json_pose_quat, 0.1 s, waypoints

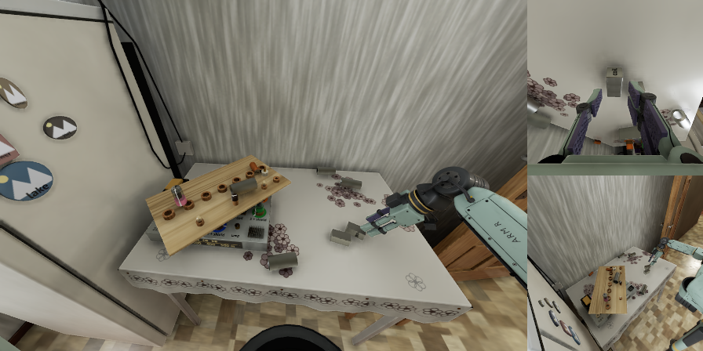R 698 -181 80, 9 42 -90, -98 20 -1, 43. Base. Head 20 38. Camera 237 30 565, 74 27 -62, 34 -94 0
{"arm": {"position": [0.698, -0.181, 0.080], "rotation": [0.174, -0.616, 0.756, 0.138], "gripper": 0.043}, "base": [0.000, 0.000, 0.000], "head": [0.350, 0.663]}

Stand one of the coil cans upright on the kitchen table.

{"arm": {"position": [0.698, -0.184, 0.073], "rotation": [0.238, -0.600, 0.739, 0.191]}, "head": [0.364, 0.662]}
